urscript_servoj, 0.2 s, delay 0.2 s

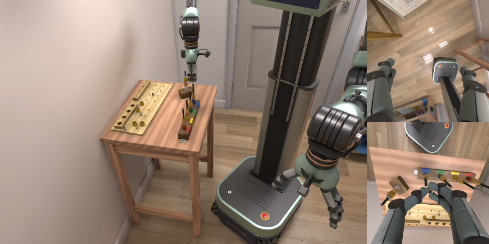R joints -58 60 130 32 -57 0, 178 -350 188, 5 4 -100, 78 63 7, 1, tips 0 -9 146, 12 9 147, -12 9 146. L joints 22 15 86 15 -108 89, 524 334 269, 0 0 -100, 0 -100 0, 126, tips 0 75 145, 12 -74 147, -12 -74 147. Torso joints 938. Base. Camera 972 410 850, -52 -56 -65, -69 72 -6
servoj([-1.0129, 1.0494, 2.2671, 0.5535, -1.0021, 0.0065]) # right
rq_move(254) # right
set_thumb([0.000, -0.009, 0.146]) # right
set_index([0.012, 0.009, 0.147]) # right
set_middle([-0.012, 0.009, 0.146]) # right
servoj([0.3874, 0.2648, 1.5020, 0.2590, -1.8923, 1.5520]) # left
rq_move(0) # left
set_thumb([0.000, 0.075, 0.145]) # left
set_index([0.012, -0.074, 0.147]) # left
set_middle([-0.012, -0.074, 0.147]) # left
set_torso([0.938])
set_base([0.000, 0.000, 0.0000])

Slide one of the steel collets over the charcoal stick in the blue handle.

servoj([-0.9744, 0.9248, 2.2111, 0.5342, -1.0318, -0.1163]) # right
rq_move(255) # right
set_thumb([0.000, -0.007, 0.145]) # right
set_index([0.012, 0.007, 0.146]) # right
set_middle([-0.012, 0.007, 0.146]) # right
set_base([0.000, 0.000, -0.0003])
